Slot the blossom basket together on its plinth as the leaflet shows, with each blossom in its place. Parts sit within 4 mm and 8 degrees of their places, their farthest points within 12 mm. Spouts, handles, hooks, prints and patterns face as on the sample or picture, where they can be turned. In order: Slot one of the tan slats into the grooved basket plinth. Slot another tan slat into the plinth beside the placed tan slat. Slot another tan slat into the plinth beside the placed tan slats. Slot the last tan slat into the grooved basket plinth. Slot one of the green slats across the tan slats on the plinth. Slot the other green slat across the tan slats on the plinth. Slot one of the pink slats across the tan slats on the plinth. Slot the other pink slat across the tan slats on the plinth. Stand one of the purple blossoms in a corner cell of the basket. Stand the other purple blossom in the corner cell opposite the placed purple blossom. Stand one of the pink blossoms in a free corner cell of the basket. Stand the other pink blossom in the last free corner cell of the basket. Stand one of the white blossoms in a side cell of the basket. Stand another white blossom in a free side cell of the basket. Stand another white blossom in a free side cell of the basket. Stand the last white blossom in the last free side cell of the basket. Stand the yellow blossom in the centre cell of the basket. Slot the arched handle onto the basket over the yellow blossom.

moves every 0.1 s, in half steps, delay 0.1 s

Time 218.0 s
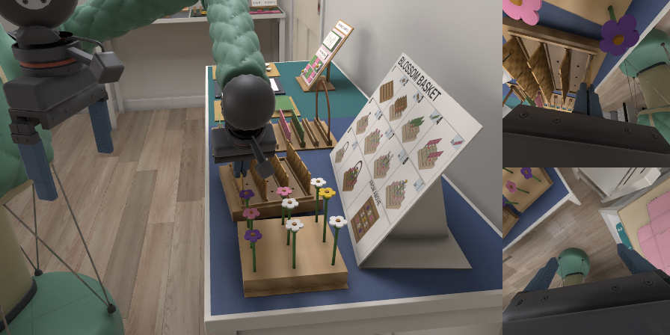C530 R441568369500600500475500403110e323489328 L488610439489587549402500479002e465523531

hold
hold
hold
hold
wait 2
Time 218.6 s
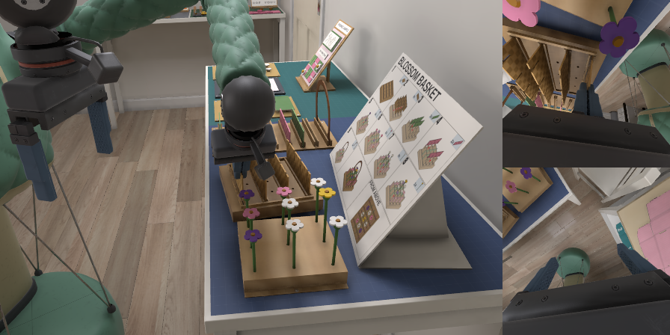C530 R441568369500600500475500403110e323489328 L488610439489587549402500479002e465523530

L499496503
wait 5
L499504503
L497512503
L498516505
L499514503
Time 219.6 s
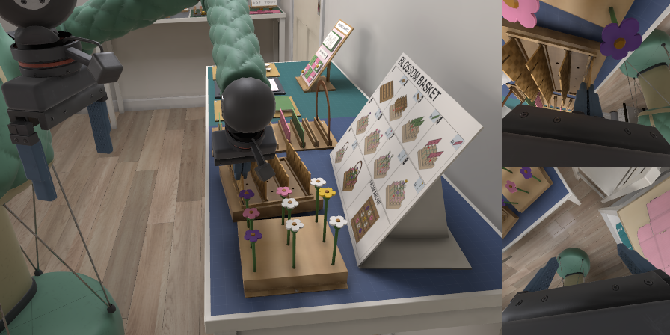C530 R441568369500600500475500403110e323489328 L488611439489587549402500479002e466524531

L499512503
L499512503
hold
hold
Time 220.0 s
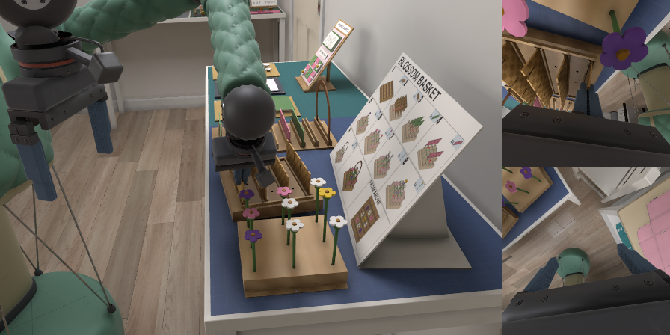C530 R441568369500600500475500403110e323489328 L488614439489586549402500479002e466526530

hold
L499498503500500500500
hold
hold
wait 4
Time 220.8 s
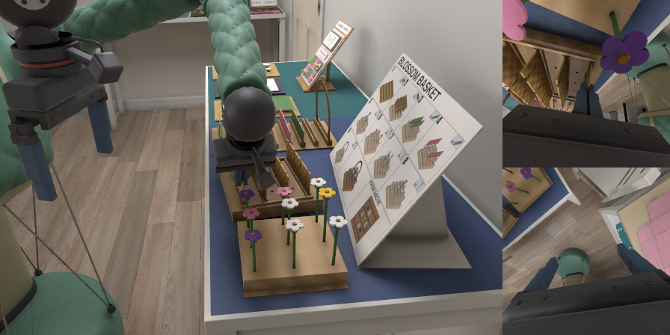C530 R441568369500600500475500403110e323489328 L488614439489586549402500479002e466526530

hold
L499496503500500500517
hold
hold
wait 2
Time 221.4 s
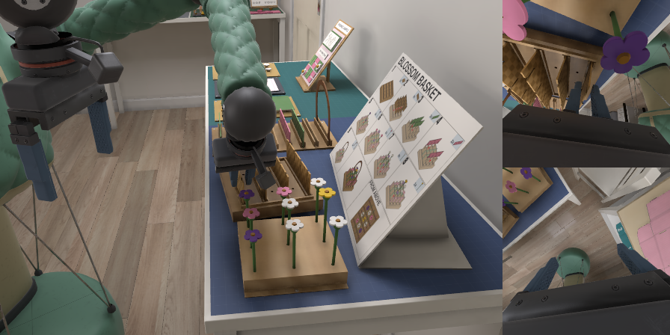C530 R441568369500600500475500403110e323489328 L488614439489586549402500479019e466526530

L497488503
L497474503
L498458507497500499500
L503450514
L514454540493500498500e499484535
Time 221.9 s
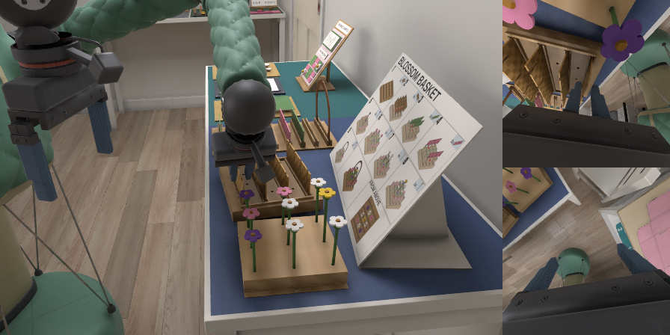C530 R441568369500600500475500403110e323489328 L488610440489587549402500479019e466524531

L525466570488502498500e502486570
L536478596484504498500e505494601
L539488605483504496500e506506607
L543496608483504496500e502510613
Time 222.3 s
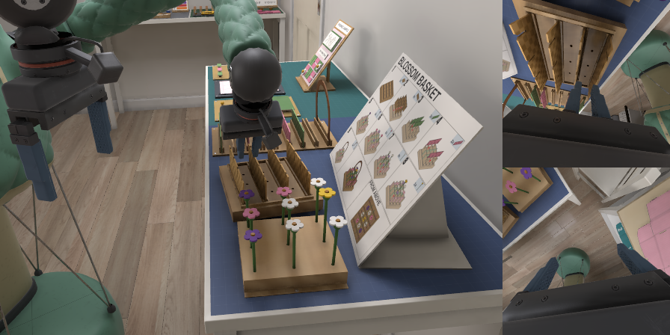C530 R441568369500600500475500403110e323489328 L493603451491590543402500480019e465520547

L541502604483504496500e499518608
L540502600484504498500e495520607
L539502605484504498500e491524609
L540502607482504498500e487528608
